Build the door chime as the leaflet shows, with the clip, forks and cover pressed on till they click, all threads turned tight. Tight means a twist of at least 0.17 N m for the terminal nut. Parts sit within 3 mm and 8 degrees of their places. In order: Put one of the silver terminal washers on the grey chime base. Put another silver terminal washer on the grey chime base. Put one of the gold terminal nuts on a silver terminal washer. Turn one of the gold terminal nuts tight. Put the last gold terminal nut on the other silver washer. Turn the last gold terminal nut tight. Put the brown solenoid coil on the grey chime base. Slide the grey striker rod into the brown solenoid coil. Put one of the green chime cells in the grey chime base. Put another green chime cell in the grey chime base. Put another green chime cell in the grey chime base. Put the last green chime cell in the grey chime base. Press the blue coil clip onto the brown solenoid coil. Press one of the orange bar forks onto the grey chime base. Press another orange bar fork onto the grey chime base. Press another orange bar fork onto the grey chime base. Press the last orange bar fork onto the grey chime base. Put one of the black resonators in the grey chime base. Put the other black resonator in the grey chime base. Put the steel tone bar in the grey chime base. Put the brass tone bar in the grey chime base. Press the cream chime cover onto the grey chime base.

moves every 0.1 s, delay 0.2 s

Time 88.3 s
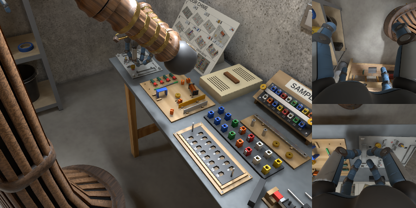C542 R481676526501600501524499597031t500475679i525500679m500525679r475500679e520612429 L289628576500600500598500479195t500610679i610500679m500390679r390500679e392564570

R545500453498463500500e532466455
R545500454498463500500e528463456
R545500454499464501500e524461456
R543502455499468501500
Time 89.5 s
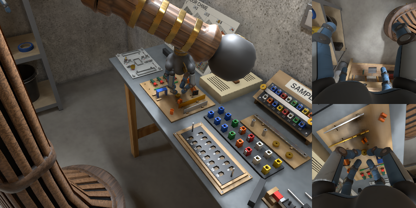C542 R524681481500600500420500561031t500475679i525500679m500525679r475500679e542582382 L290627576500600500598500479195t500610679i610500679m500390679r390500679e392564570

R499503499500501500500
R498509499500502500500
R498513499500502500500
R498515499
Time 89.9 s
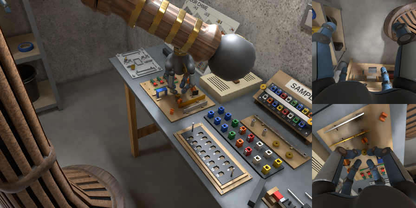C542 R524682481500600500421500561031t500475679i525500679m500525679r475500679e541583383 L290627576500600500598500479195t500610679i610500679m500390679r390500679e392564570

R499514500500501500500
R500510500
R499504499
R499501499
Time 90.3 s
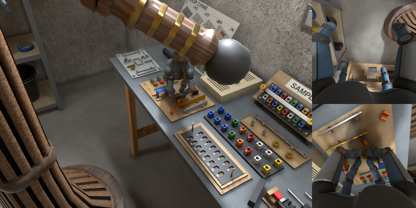C542 R523688481500600500422500563031t500475679i525500679m500525679r475500679e540586383 L290627576500600500598500479195t500610679i610500679m500390679r390500679e392564570

hold
Rt500504500i496500500m500496500r504500500
Rt500505500i495500500m500495500r505500500
Rt500505500i494500500m500495500r506500500
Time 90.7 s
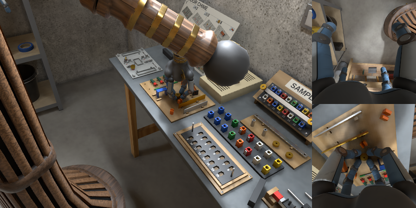C542 R523689481500600500422500563029t500476679i525500679m500525679r475500679e540587383 L290627576500600500598500479195t500610679i610500679m500390679r390500679e392564570

Rt500505500i494500500m500495500r506500500
Ri494500500m500498500r506500500
Rt500503498i495500497m500496498r504500497
Rt500505496i491500494m500491495r509500494
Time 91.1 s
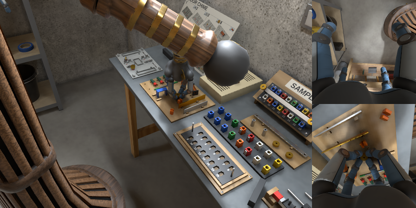C542 R523689481500600500422500563021t500481680i520500681m500521680r480500680e540587383 L290627576500600500598500479195t500610679i610500679m500390679r390500679e392564570

Rt500506496i490500493m500490494r510500493
Ri491500495m500491495r509500495
R499496499i491501495
R499492499m499492496
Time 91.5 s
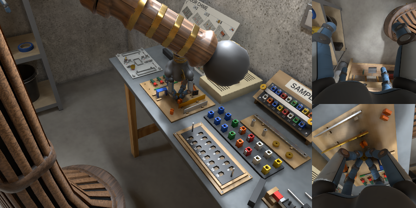C542 R523689481500600500422500563019t500481679i519499679m500520678r481500679e540587383 L290627576500600500598500479195t500610679i610500679m500390679r390500679e392565570

R499487499r508499496
R499486500
R500491500
hold
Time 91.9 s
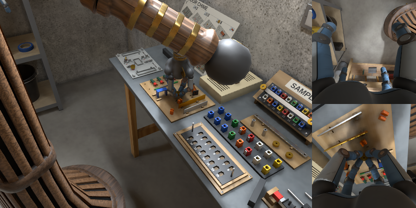C542 R523685481500600500422500563019t500481679i519500679m500520678r481500679e541585383 L290627576500600500598500479195t500610679i610500679m500390679r390500679e392564570

hold
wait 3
R498499498
hold
hold
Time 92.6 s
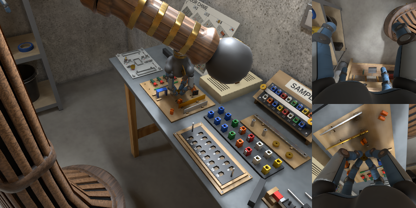C542 R523684482500600500422500563019t500481679i519500679m500520678r481500679e541584383 L290627576500600500598500479195t500610679i610500679m500390679r390500679e392564570

R497488502500498500500
R493478507500495500500
R481478520500488500500
R469484535500481500500e510492547
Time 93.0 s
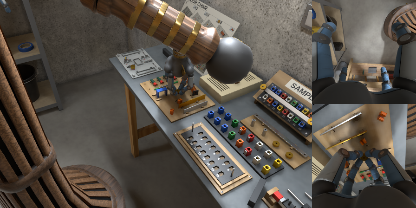C542 R523683482500600500422500562019t500481679i519500679m500520678r481500679e541584383 L290627576500600500598500479195t500610679i610500679m500390679r390500679e392565570

R463491543500476500500e508493560
R461497545500472500500
R460499545500469500500
R461499544500467500500
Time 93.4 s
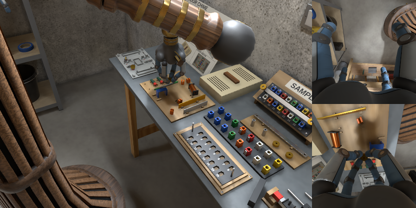C542 R509676498500600500406500534019t500481679i519500679m500520678r481500679e545579407 L290627576500600500598500479195t500610679i610500679m500390679r390500679e392565570

R461498543501465500500
R461498544501465500500
R461499544501465500500
R461499544501465501500e479490560
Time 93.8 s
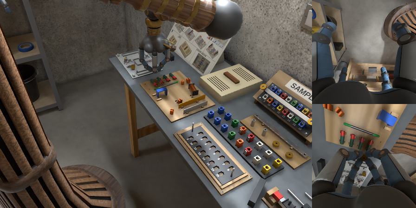C542 R493675518500600499402500483019t500481679i519500679m500520678r481500679e542576435 L290628576500600500598500479195t500610679i610500679m500390679r390500679e392565570

R461499544501465501500e475489558
R462499544501466500500e471492555
R462499544501469500500e467495552
R462501543501471501500e465496548
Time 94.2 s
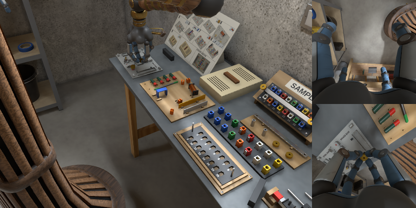C542 R476676539500600499425499434019t500481679i519500679m500520678r481500679e531572461 L289628576500600500598500479195t500610679i610500679m500390679r390500679e392564570

R465506540501474500500
R470513534502479500500
R482518520502487500500
R495518506501493500500
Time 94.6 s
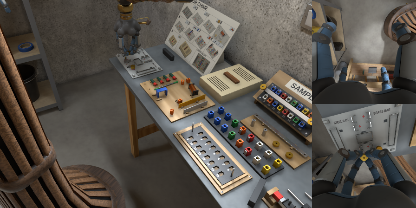C542 R460678558500600499459499409019t500481679i519500679m500520678r481500679e516572481 L289628576500600500598500479195t500610679i610500679m500390679r390500679e392564570

R501511499
hold
hold
R501500498
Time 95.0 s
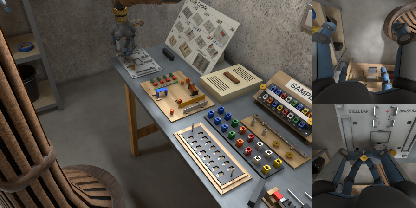C542 R456684562500600499468499405019t500481679i519500679m500520678r481500679e512575483 L289628576500600500598500479195t500610679i610500679m500390679r390500679e392564570

hold
hold
hold
R502499498
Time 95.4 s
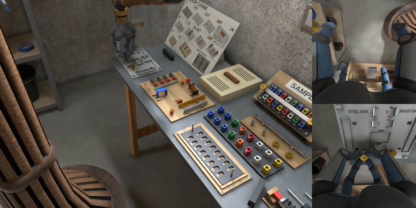C542 R457684562500600500468500405019t500481679i519500679m500520678r481500679e512575482 L289628576500600500598500479195t500610679i610500679m500390679r390500679e392564570

hold
hold
hold
R500501499
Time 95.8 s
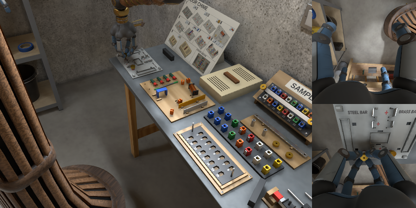C542 R457684562500600500467500405019t500481679i519500679m500520678r481500679e513575482 L289628576500600500598500479195t500610679i610500679m500390679r390500679e392564570

R500504498
R500507498
R500509498i491502496m499492496
hold
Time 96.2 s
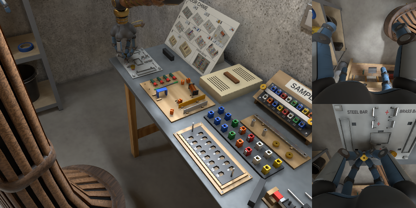C542 R457686562500600500467500405019t500481679i519500679m500520678r481500679e512576482 L289628576500600500598500479195t500610679i610500679m500390679r390500679e392564570

R500501499
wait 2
Rt500504498i493501497m499493497r506500497
Rt500501499i498500499m500498499r502500499
Rt500499500i501500500m500501500r499500500
Rt500499500i501500500m500501500r499500500
Rt500498500i502500500m500502500r498500500
Rt500498500r498500500
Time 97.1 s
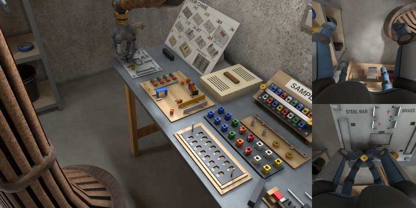C542 R457688562500600500467500405022t500480679i521500679m500521679r480500679e511577482 L289628576500600500598500479195t500610679i610500679m500390679r390500679e392564570

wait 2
R501499498t500499500i501500500r498500500
R501497498i502500500
R500495499500497500500t500498500m500501500
R500495499500485500500e499493504
R500497498500473500500i500500499e499491505
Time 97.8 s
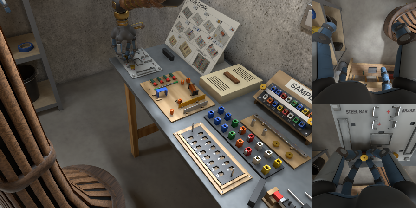C542 R457688562500600500467500405026t500477679i523500679m500523679r477500679e512577482 L289628576500600500598500479195t500610679i610500679m500390679r390500679e392564570

R499498498500467501500
R499498498500468501500t500502500i496500500m500497500r503500500
R501499499501481500500t500505500i496500500m500495500r505500500
R500500499500494500500i495500500m500495500r505500500
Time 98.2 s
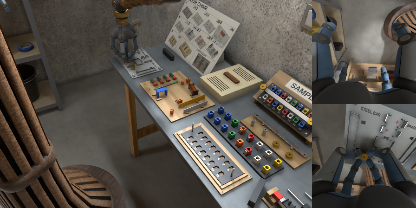C542 R457687562500600500502500400028t500476679i524500679m500524679r476500679e512574483 L289628576500600500598500479195t500610679i610500679m500390679r390500679e392564570

R500500498500499500500t500501500i498500500m500499500r501500500
R500500498500503500500t500504498i492500496m500492496r507500496e498499502
R500500499500521500500e498503500
R500500499500540500500t500504498i493500496m500492496r507500497
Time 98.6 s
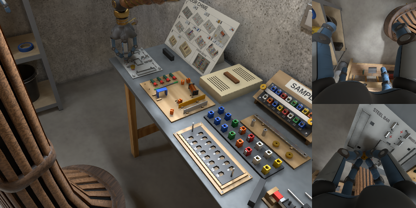C542 R457687562500600500520500402020t500480679i520500679m500520679r480500679e512573484 L289628576500600500598500479195t500610679i610500679m500390679r390500679e392564570

R500501499500548500500i495500498
R500503499501549500500e497514495
R500503499501549500500t500502499i494501497m499494497r504499498
R500503499500550500500t500502499i493501497m499493497r506499497e496514495
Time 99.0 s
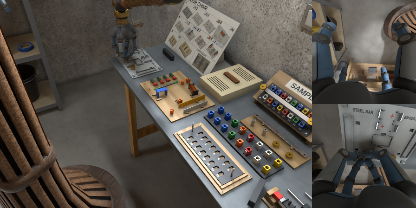C542 R457686562500600500471500404012t500484677i516499677m501515677r485501676e512576482 L289628576500600500598500479195t500610679i610500679m500390679r390500679e392564570

R500503499500550500500t500503498i492501496m499492496r507500496
R500504499500549500500i491501496m499492496r508500496
R500504499500549500500t500503499i490501495m499491495r509500495e495516494
R500504499500550500500t500503499i489501494m500490494r510501495e495515494
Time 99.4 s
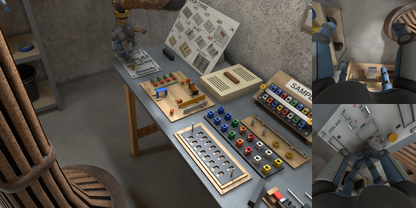C542 R457686562500600500414500450009t500486675i516499677m501515677r485500676e511581479 L289628576500600500598500479195t500610679i610500679m500390679r390500679e392564570

R500504499501550500500t500504498i487501493m500489494r511501494e494516494
R500504499501549500500t500505497i486501493m500488493r512502493
R500504499500549500500i485501492m500487492r513502492
R500504499500550500500t500506496i484501491m500486491r514502491e491518494
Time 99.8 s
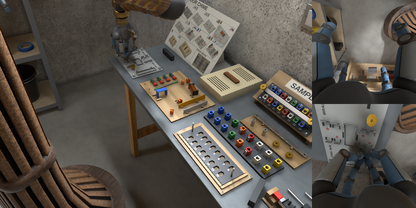C542 R457686562500600500405500531008t500487676i515499677m500514676r486498676e510589475 L289628576500600500598500479195t500610679i610500679m500390679r390500679e392564570

R500504498500550500500t500507496i483501490m500485491r516502491e492517494
R500504498500551500500e491519493
R500504498500552500500e489520492
R500504498500552500500e488519492
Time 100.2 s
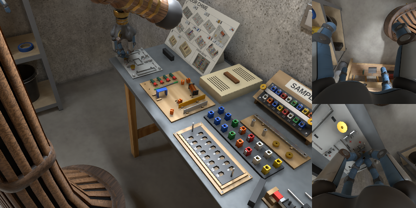C542 R457686562500600500444500583007t500487675i515499677m499513676r485498676e508594473 L289628576500600500598500479195t500610679i610500679m500390679r390500679e392564570

R500504498500551500500i485500491m502486491r515503491e487519492
R499504498500551500500t500506497m502487492r514504492e486519492
R499504498500552500500i486500492m502488492e486519492
R499504498500552500500r513504492e485519493
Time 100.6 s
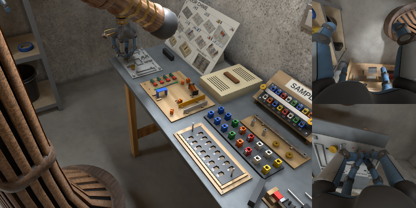C542 R457686562500600499518501598006t500487675i514500676m498513676r486496676e504602470 L289628576500600500598500479195t500610679i610500679m500390679r390500679e392564570

R499504498501551500500t500504497i488500493m502489493r512503493e484518493
R499504498501551500500m502490494r511503494e483518493
R499504498500552500500t500503498i489499494e482517494
R499504499500553500500t500504497i488499493m502489493r512503493e481517494
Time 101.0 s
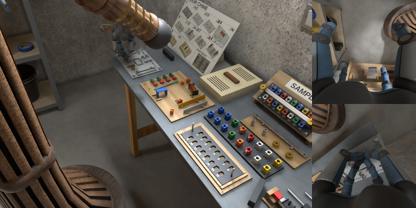C542 R457686562500600499582501557006t500487676i514501676m498513676r486497676e498610466 L289628576500600500598500479195t500610679i610500679m500390679r390500679e392564570

R498504499501554500500t500505497i486499492m502487492r514503492e481516494
R498503499501554499500e481515494
R499503499500554500500t500506497i485499491m502485491r516503491
R499503499501554500500e481513496
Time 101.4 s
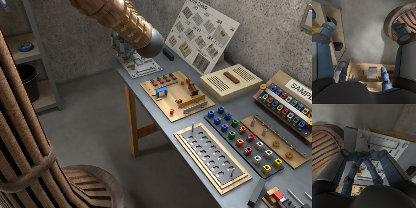C542 R457686562499600499598500480007t500487675i514501676m498513676r485497676e491617463 L289628576500600500598500479195t500610679i610500679m500390679r390500679e392564570

R499504499501552499500r515503491
R499504499501534500500i486499491m502486491
Rt500504497i487499492m502487492r513503492
R499504500500502500500m502488493r513503493
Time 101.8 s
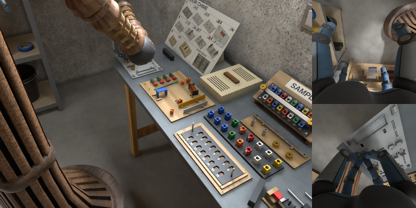C542 R457686561500600500554500416006t500488675i514501676m498514676r485497676e483623461 L289628576500600500598500479195t500610679i610500679m500390679r390500679e392565570

Ri488499493r512503493
Ri487499492m502487492r513503492
R499503499t500505497i485499491m502485491r515503491
R499502499501500500500t500506497
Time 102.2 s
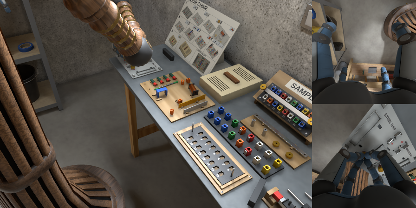C542 R457686561500600499544500410006t500488675i514501676m498514676r486497676e482623461 L289628576500600500598500479195t500610679i610500679m500390679r390500679e392564570

R499500499
R499499499t500502498i490499493m502490493r510503493
Rt500494502i500499499m502501499r500502499
Rt500489504i509499502m502509502r491502502
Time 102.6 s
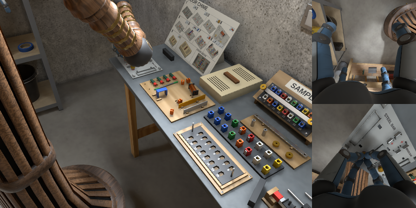C542 R457686562500600500544500410006t500488675i514501676m498514676r486498676e481624460 L289628576500600500598500479195t500610679i610500679m500390679r390500679e392565570

Rt500489504i510499503m502511503r490502503
Ri509499503r491501503
R501499499500497500500
R501500499500480500500i501500500e509492505
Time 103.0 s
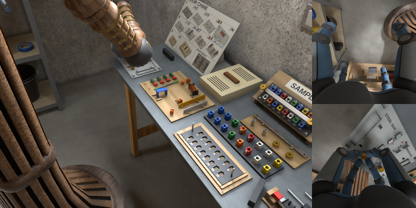C542 R457686562500600500544500410026t500477679i522500678m500522678r478500678e481624460 L289628576500600500598500479195t500610679i610500679m500390679r390500679e392564570

R500500499500459500500
R501499499500449500500e518487507
R500499498500448500500
R501498498500448501500e518484508
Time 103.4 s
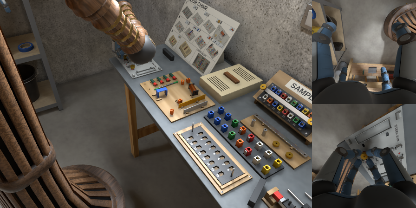C542 R457687562500600500577500436029t500476679i524500679m500525679r475500679e485621461 L289628576500600500598500479195t500610679i610500679m500390679r390500679e392564570

R500499499500448501500
R501499499500448501500e517482510
R500499498500447500500
R501498499500447500500e515481510
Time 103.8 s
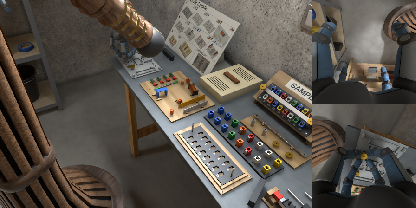C542 R457687562500600500599500511029t500476679i524500679m500525679r475500679e492616463 L289628576500600500598500479195t500610679i610500679m500390679r390500679e392564570

R501499499500448501500
R501499499499449501500e513481511
R500499498499449500500
R500498499500450500500e510481511
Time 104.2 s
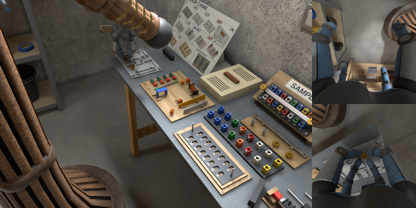C542 R457687562500600500561500579029t500476679i524500679m500525679r475500679e500608466 L289628576500600500598500479195t500610679i610500679m500390679r390500679e392564570

R500499499500450501500
R500499499500450501500e508481510
R500499498500450500500
R501498498500450500500
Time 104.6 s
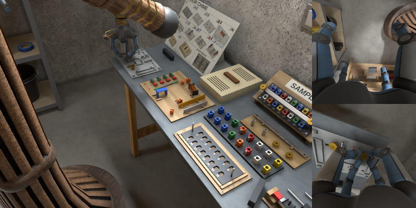C542 R457687562500600500478500598029t500476679i524500679m500525679r475500679e506598471 L289628576500600500598500479195t500610679i610500679m500390679r390500679e392564570

R500499499500450500500e505483511
R500499499500450500500
R500499499500451500500e503483511
R500499498500452500500
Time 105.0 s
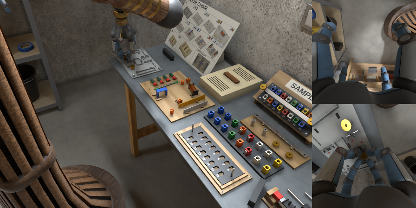C542 R457686562501600500416500555029t500476679i524500679m500525679r475500679e509591475 L289628576500600500598500479195t500610679i610500679m500390679r390500679e392564570

R501499498500452500500
R501499498499452500500e501485510
R500499499499452500500
R500498499500452500500
